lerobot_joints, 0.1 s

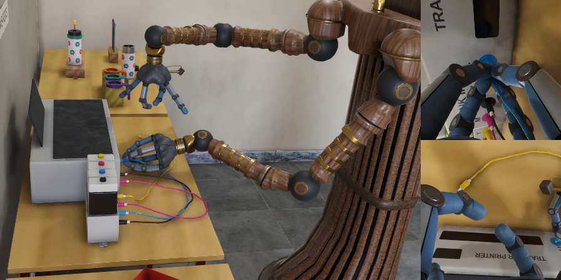R joints 56 83 -83 95 83 -98 -8, 714 -374 173, 0 0 -100, 70 71 0, 25, tips 0 -23 163, 146 0 158, 0 22 163, -143 0 160. L joints -15 26 -34 81 -46 -51 107, 848 -169 54, 97 -8 -24, -22 -69 -69, 1, tips 0 11 179, 9 1 179, 0 -9 178, -12 0 179. Torso joints 341. Base. Camera 1213 1594 959, -33 -85 -41, -94 32 9
{"right_j1.pos": 56.4, "right_j2.pos": 82.9, "right_j3.pos": -82.9, "right_j4.pos": 94.8, "right_j5.pos": 83.3, "right_j6.pos": -97.5, "right_j7.pos": -7.7, "right_grip.pos": 13, "right_thumb_x.pos": 0.0, "right_thumb_y.pos": -22.9, "right_thumb_z.pos": 162.6, "right_index_x.pos": 145.8, "right_index_y.pos": 0.1, "right_index_z.pos": 157.8, "right_middle_x.pos": -0.4, "right_middle_y.pos": 22.2, "right_middle_z.pos": 162.7, "right_ring_x.pos": -143.1, "right_ring_y.pos": 0.0, "right_ring_z.pos": 160.2, "left_j1.pos": -14.8, "left_j2.pos": 26.4, "left_j3.pos": -34.2, "left_j4.pos": 80.6, "left_j5.pos": -46.3, "left_j6.pos": -51.5, "left_j7.pos": 106.6, "left_grip.pos": 1, "left_thumb_x.pos": 0.0, "left_thumb_y.pos": 11.2, "left_thumb_z.pos": 179.0, "left_index_x.pos": 9.2, "left_index_y.pos": 0.9, "left_index_z.pos": 179.3, "left_middle_x.pos": -0.2, "left_middle_y.pos": -9.4, "left_middle_z.pos": 178.4, "left_ring_x.pos": -11.9, "left_ring_y.pos": -0.5, "left_ring_z.pos": 178.6, "t1.pos": 341.0, "forward.pos": 0.0, "left.pos": 0.0, "turn_left.pos": 0.0}

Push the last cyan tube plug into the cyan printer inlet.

{"right_j1.pos": 56.2, "right_j2.pos": 82.9, "right_j3.pos": -83.0, "right_j4.pos": 94.4, "right_j5.pos": 83.3, "right_j6.pos": -97.5, "right_j7.pos": -7.9, "right_grip.pos": 13, "right_thumb_x.pos": 0.0, "right_thumb_y.pos": -23.0, "right_thumb_z.pos": 162.6, "right_index_x.pos": 146.1, "right_index_y.pos": 0.1, "right_index_z.pos": 157.9, "right_middle_x.pos": -0.4, "right_middle_y.pos": 21.5, "right_middle_z.pos": 162.7, "right_ring_x.pos": -146.9, "right_ring_y.pos": 0.0, "right_ring_z.pos": 156.5, "left_j1.pos": -15.0, "left_j2.pos": 28.8, "left_j3.pos": -33.5, "left_j4.pos": 76.6, "left_j5.pos": -45.5, "left_j6.pos": -49.9, "left_j7.pos": 107.5, "left_grip.pos": 0, "left_thumb_x.pos": 0.0, "left_thumb_y.pos": -1.3, "left_thumb_z.pos": 171.9, "left_index_x.pos": -9.2, "left_index_y.pos": -0.3, "left_index_z.pos": 167.5, "left_middle_x.pos": -0.4, "left_middle_y.pos": 7.8, "left_middle_z.pos": 167.7, "left_ring_x.pos": 5.6, "left_ring_y.pos": 0.3, "left_ring_z.pos": 167.8, "t1.pos": 340.7, "forward.pos": -0.1, "left.pos": 0.0, "turn_left.pos": 0.0}
